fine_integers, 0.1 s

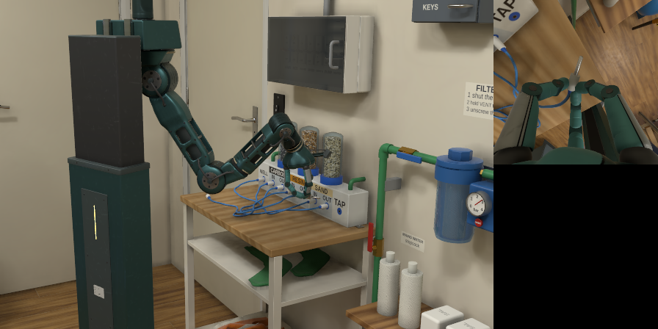R 345 -361 135, 7 -14 -99, -99 -8 -6, 6, tips 0 -20 153, 6 4 149, -6 3 148. Base. Camera -1212 -1376 662, 76 61 -23, 62 -78 0
34533,-36073,13536,22617,-20948,2266,646,0,-2038,15255,639,369,14895,-591,341,14830,0,0,0

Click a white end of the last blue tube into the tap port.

39059,-36717,12826,25147,-17963,2464,2805,0,1562,12955,-2461,-1431,11895,2409,-1359,11930,-7,0,1
